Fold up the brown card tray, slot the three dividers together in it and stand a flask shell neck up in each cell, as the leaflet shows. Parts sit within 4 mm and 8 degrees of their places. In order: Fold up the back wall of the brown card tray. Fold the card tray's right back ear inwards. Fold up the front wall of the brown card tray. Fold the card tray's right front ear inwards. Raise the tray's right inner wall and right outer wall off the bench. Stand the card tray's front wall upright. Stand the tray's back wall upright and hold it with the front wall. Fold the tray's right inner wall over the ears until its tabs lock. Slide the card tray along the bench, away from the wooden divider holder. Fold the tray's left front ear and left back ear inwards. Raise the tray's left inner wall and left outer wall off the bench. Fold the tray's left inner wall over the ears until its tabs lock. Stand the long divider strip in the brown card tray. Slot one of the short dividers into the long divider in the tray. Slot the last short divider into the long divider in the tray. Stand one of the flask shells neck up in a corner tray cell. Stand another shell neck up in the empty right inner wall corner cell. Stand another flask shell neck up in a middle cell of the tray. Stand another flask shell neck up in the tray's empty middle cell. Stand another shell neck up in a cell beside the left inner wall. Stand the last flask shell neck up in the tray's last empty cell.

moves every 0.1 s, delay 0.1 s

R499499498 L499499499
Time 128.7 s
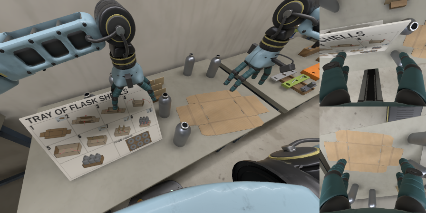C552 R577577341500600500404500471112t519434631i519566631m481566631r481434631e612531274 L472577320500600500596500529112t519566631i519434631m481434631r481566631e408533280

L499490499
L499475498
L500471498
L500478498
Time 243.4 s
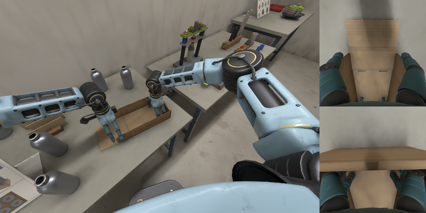C552 R490639352500600500549500413083t518451631i519550632m481550631r481449631e552552324 L437629322499600500450500587112t519567630i519431629m481412618r481589618e388549270

Rm500491501r500506500 L501498501t500487500i500514501
Rt501500501i500492501m500492501 L501498501t500488500i500513500
L500498500t500488500i500512500
Rt501499501 Lt500495500i500510500
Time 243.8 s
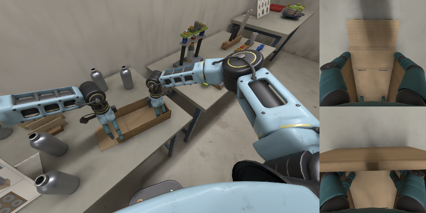C552 R490639352500600500549500413083t518451631i519550631m481550632r481450631e552552324 L437628322499600500450500587090t519552631i519446631m481412618r481590616e388548270

Ri500493501m500493501r500503501 Lt500496500i500505500
Ri500494501m500494501r500501501 L501500501t500497500i500504500m500504503r500496503
Rt500499500r500500501 Lt500485499i500520499m500518510r500482511
Ri500495501m500495501 Lt500499500i500501500m500511507r500489507
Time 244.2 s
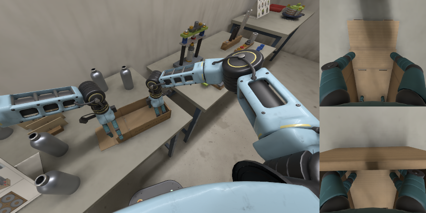C552 R490639352500600500549500413083t519450632i519549632m481549631r481452631e552552324 L437628322499600500450500587075t519545631i519454631m481412618r481590616e388548270

Rt500498500r500499501 Lt500503500m500506504r500489507
Rm500496501r500498500 Lt500496500i500505499m500502501r500498501
Ri500496501r500497500
Rt500498499i500497500m500497501 Lt500490499i500512499m500505502r500496501
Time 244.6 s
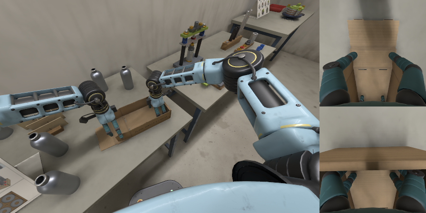C552 R490639352500600500549500413084t519449632i519549631m481549631r481452632e553552324 L437628322500600500450500587067t519542631i519459631m481421623r481579623e388548270

Rr500496500 Lt500492499i500510499m500508504r500492503
Rm500498501r500495500 Lt500493499i500508499m500509504r500491504
Ri500498501r500494500 Lt500494500i500507499m500510505r500491505
Rt500501501m500498501r500493500 Lt500494499i500507499m500511505r500490505
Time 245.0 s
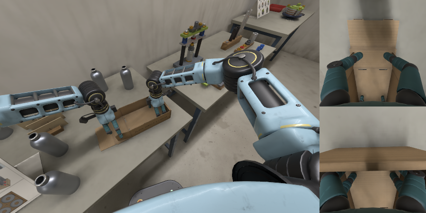C552 R489639352499600500549500413086t519448631i519550631m481549631r481452631e553552324 L437628322500600500450500587041t519530630i519472630m481424625r481576624e388548269

Rt500501500m500499500 Lt500494500i500507499m500512506r500488506
Ri500499500r500492499 Lt500518501i500480502m500523505r500476506
Rr500491499 Lm500534503r500464504
Rm500500501r500490499 Lm500534499r500464500
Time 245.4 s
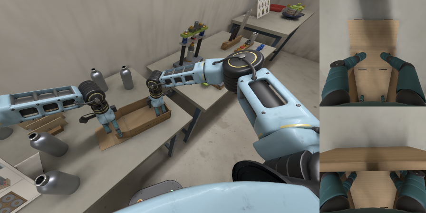C552 R489639352500600500549500413085t519448631i519550631m481550631r481452631e553552324 L437627322500600500450500587035t519527630i519476630m481434629r481567629e388548269

Rr500489499 Lt500507500m500528497r500471497
Ri500500501m500501501 Lm500518496r500481496
Rr500490499 Lm500510498r500490498
Rr500499500 L501500501m500504500r500496500
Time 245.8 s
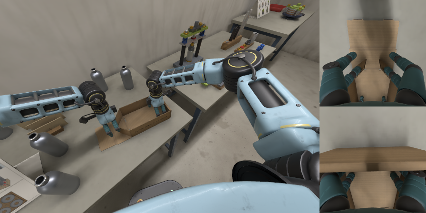C552 R490639352500600500549500413086t519449631i519551631m481551631r481445631e553552324 L437628322499600499450500587072t519544631i519456632m481466629r481533629e388548269

Rt500499501i500499501r500504501 L505501503m500499501r500501501
Rr500506501 L510503506m500496502r500504502
Rt500498501 L516504509m500494502r500506502
Rr500504500 L521503512m500493502r500508502
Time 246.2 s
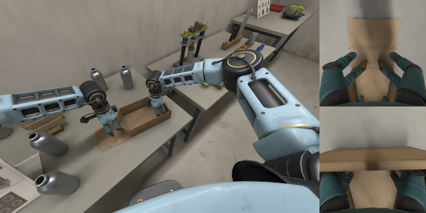C552 R490639352500600500549500413085t518449631i519551631m481551631r481445631e553552324 L438628322499600499450500587072t519545631i519456632m481467629r481532629e389548270

Rm500501500r500503500 L528502516m500492502r500509502
Ri500500501r500502500 L534501520m500492501r500509501
Ri500501500 L538501522m500493501r500508501
Rt500497500 L538501522m500494500r500507500
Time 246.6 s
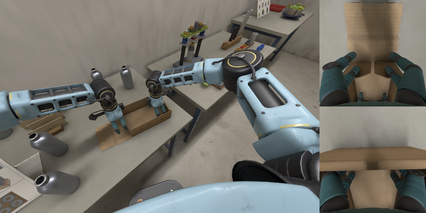C552 R490639353501600500549500413085t518449631i519551631m481551631r481448631e553552324 L445629327499600499450501587072t519545631i519456632m481460631r481540632e395550276

L531501518m500495500r500505500
L522500513r500504499
L512500507
Rt501497499m500501500 Lm500498499r500502499
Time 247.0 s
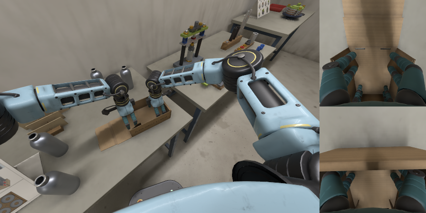C552 R489639352500600500549500413085t518449632i519551631m481551631r481448631e552552323 L456629332499600499450501587072t519545631i519456632m481455632r481546632e404551281

hold
Rt501496499
Lr500500499
Lm500500499
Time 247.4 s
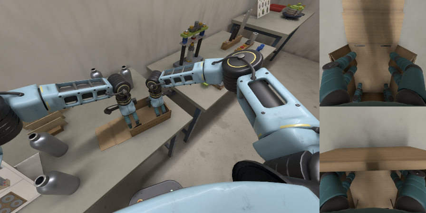C552 R489639352500600500549500413088t519447631i519551631m481551631r481449631e552552323 L457629333499600499450500587072t519545631i519456632m481454631r481547631e406551282

Rr500500501 Lt500511500i500488500m500487500r500512500
Rt499501501m500501501 Lt500513500i500487499m500484499r500516499
Rt499502501r500499501 Lm500483499r500517499
Li500494499m500488498r500513498
